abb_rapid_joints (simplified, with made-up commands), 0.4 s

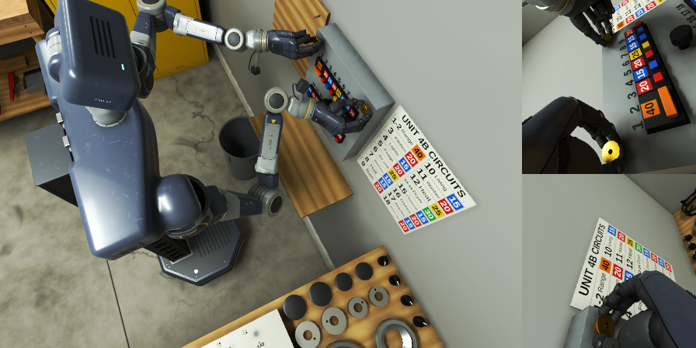R joints -3 49 -36 95 -50 -97 148, 617 -152 1333, 100 -4 0, -4 -98 -21, 18, tips 17 31 124, 24 64 125, 6 63 125, -10 43 56, -22 42 51. L joints 57 83 -90 104 -50 -13 57, 624 118 1331, 100 -3 -1, 3 95 -30, 18, tips 16 -32 124, 24 -63 126, 5 -66 125, -10 -43 56, -22 -42 51. Torso joints 718. Base. Camera 141 -443 1989, 20 34 -92, 90 -44 3
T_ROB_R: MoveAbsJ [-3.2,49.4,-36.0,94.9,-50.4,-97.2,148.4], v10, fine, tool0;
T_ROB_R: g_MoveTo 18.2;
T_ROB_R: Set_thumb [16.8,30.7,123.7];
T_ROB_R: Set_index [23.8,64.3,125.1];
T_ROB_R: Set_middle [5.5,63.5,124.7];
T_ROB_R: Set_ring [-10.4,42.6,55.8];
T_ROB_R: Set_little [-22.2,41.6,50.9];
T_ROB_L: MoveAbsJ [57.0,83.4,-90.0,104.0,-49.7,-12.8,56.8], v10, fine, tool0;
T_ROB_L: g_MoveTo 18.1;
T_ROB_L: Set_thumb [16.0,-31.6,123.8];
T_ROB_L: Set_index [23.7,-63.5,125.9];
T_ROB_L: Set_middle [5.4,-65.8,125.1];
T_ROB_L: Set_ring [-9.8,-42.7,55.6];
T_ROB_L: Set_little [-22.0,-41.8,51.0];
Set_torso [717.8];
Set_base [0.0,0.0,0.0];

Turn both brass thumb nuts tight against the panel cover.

T_ROB_R: MoveAbsJ [4.0,46.5,-45.8,95.5,-57.4,-90.9,138.6], v100, fine, tool0;
T_ROB_R: g_MoveTo 24.6;
T_ROB_R: Set_thumb [16.5,26.7,123.8];
T_ROB_R: Set_index [24.1,68.7,125.4];
T_ROB_R: Set_middle [5.5,67.4,125.0];
T_ROB_R: Set_ring [-10.4,41.6,56.8];
T_ROB_R: Set_little [-22.2,41.7,51.9];
T_ROB_L: MoveAbsJ [54.9,68.3,-83.3,103.7,-55.3,-13.4,59.3], v200, fine, tool0;
T_ROB_L: g_MoveTo 24.5;
T_ROB_L: Set_thumb [15.9,-27.7,124.0];
T_ROB_L: Set_index [23.3,-67.7,126.1];
T_ROB_L: Set_middle [5.5,-70.0,125.4];
T_ROB_L: Set_ring [-9.9,-42.4,55.8];
T_ROB_L: Set_little [-21.6,-41.9,51.2];
Set_base [0.0,0.1,0.0];
